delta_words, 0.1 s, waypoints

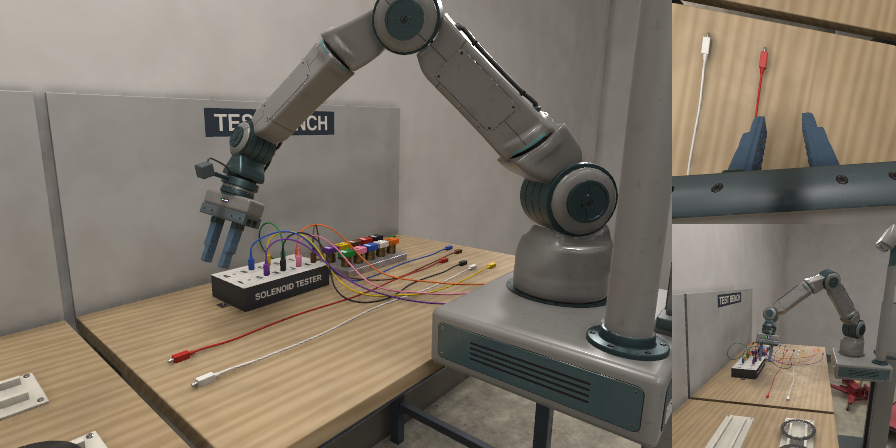R -223 225 809, -30 92 -26, -83 -13 54, 34. Base. Camera 377, 0 20 98, 100 1 0

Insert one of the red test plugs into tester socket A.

R left 7 down 10 near 20 tipnear 5 cw 2 tipleft 3 B500500500
